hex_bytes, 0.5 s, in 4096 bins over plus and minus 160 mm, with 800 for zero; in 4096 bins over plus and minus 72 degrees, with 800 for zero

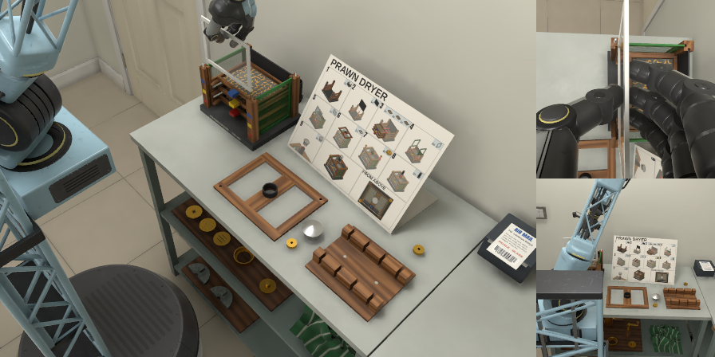R -118 736 1188, -24 88 41, 77 -9 63, 0, tips 0 -12 175, 30 9 177, 0 9 178, -30 9 178. Camera 1066, 0 74 67, 100 0 0

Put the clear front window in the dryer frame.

7DC7EC86C800800800FFF800800800800800800800800800800800800
